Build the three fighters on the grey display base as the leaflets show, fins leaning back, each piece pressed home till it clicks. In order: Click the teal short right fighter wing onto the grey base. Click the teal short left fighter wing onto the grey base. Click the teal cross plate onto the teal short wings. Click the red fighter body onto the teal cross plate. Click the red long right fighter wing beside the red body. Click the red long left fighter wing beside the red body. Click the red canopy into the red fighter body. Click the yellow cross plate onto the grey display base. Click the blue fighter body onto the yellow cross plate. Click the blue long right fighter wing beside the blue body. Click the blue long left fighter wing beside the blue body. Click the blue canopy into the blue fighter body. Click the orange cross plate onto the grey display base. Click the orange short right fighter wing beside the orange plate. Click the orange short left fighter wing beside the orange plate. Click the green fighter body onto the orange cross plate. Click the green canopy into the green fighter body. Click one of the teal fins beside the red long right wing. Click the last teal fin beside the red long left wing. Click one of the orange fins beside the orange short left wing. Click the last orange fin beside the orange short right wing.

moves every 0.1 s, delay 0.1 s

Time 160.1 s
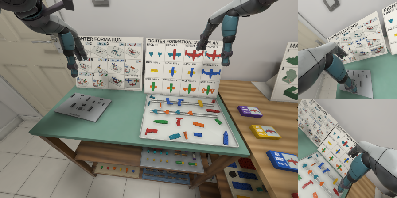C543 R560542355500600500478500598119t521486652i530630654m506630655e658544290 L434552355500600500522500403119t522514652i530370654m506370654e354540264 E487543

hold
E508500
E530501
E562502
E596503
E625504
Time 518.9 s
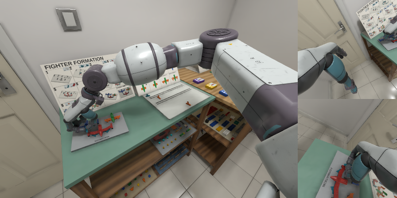C535 R433606335506600503406507467000t524547633i528570636m509555578e563526362 L380554258500600500556500417119t522514652i530370654m506370654e361540133 E466536

R500503500e500502500 Le501498499
Re501501500
hold
hold
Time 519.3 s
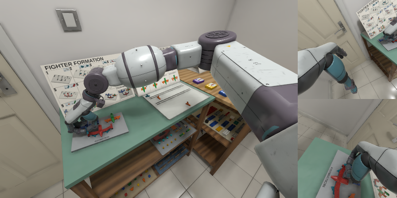C535 R432608335505600503406506468000t524547633i528570636m509555578e562528362 L380554258500600500556500417119t522514652i530370654m506370654e361540133 E466536

hold
hold
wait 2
R500501500497502503500t501506498i501494497
R500503501495503506500
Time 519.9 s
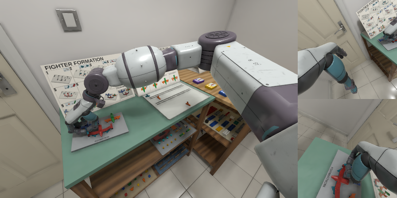C535 R433608335505600503406506468000t524547633i528570636m509555578e562528362 L380554258500600500556500417119t522514652i530370654m506370654e361540133 E466536

R501504501496502505500
R501504501499501503500t501506497i501493496
R500504500
R500504500
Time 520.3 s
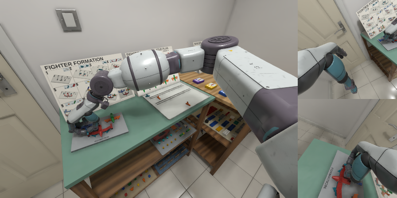C535 R432609335499600498405499470000t524547633i528570636m509555578e566532362 L380554258500600500556500417119t522514652i530370654m506370654e361540132 E466536

R500503500
R501502500
hold
R500502499
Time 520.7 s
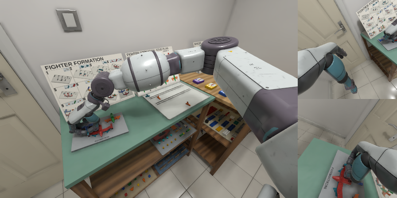C535 R432610335499600499404498470000t524547633i527570636m509555578e566532362 L380554258500600500556501417119t522514652i530370654m506370654e361540133 E466536

R499502500
hold
hold
R500502501
R500503501
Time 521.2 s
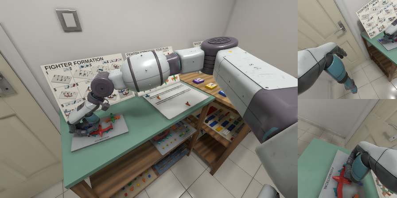C535 R432610335499600499404499470000t524547633i527569636m509555578e566533362 L380554258500600500556501417119t522514652i530370654m506370654e361540133 E466536

R500504500
R500506500
R500507500
R500508500
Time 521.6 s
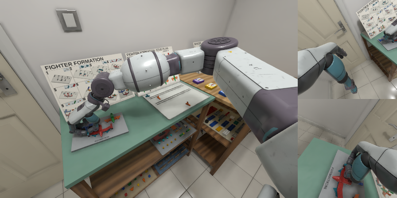C535 R432611335499600499404498470000t524547633i527570635m509555578e566533362 L380554258500600500556501417119t522514652i530370654m506370654e361540133 E466536

R500509500
R500509500
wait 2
R501505500
R501502500t502505499i501495498
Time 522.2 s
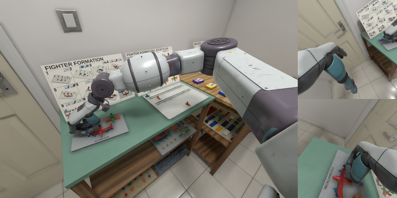C535 R432611335498600499404498470000t524546632i527569635m509555578e566533363 L380554258500600501556501417119t522514652i530370654m506370654e361540133 E466536

R500501500t500501499i500498499
Rt500499500i500500499
R500502500i500501500
Rt500498500e500498500
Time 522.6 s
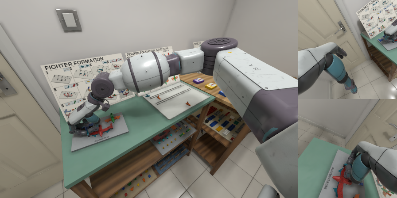C535 R432611335499600499404499470000t524546632i527570635m509555578e566533362 L380554258500600500556500417119t522514652i530370654m506370654e361540133 E466536

Rt500498500i500502500
Rt500497500i499503500
hold
Rt500497500i500501500
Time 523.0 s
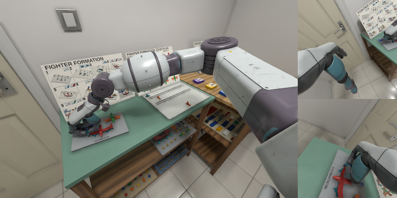C535 R432611335499600499404499470000t524545632i527572635m509555578e566532362 L380554258500600500556501417119t522514652i530370654m506370654e361540133 E466536

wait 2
R501497500
R501493500t500498501
R500489501m500500501
R500488500t500500501i499501500m500499507
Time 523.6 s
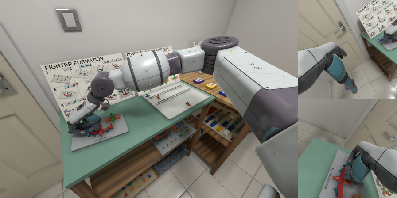C535 R433610335499600499404499470001t524542632i527573635m509555578e567532362 L380554258500600500556500417119t522514652i530370654m506370654e361540133 E466536

R500485500m500498509e502492499
R501481502m500499511e503488498
R508478509499503500500i500501500 Le500499500
R516478518500507500500t500502500i500499500m500501506
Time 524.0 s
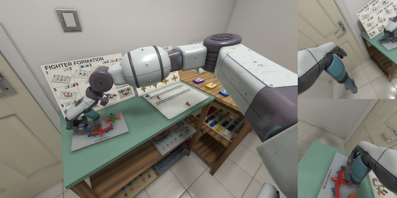C535 R433604335499600499404499470001t524542633i527574635m509554587e567530362 L380555258500600500556500417119t522514652i530370654m506370654e361540132 E466536

R527487529500512500500m500501503e534493495
R532490538500517501500t501504499i501496499m500500499e542492492
R537497542500520500500t501500500i500499500m500500501e546495490
R538499543500522500500t500502499i500498499m500500499e544498489
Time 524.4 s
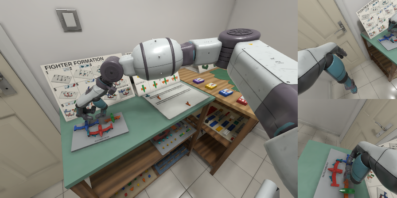C535 R442597346498600499401498486000t524544633i527573635m509554592e581526359 L380554258500600501556501417119t522514652i530370654m506370654e361540132 E466536

R538500542500525500500t500499501i500501501m500500502e541500488
R538500543501526501500e539501487
R538500543501527501500i500501501e535502487
R538500542501528501500e532503487
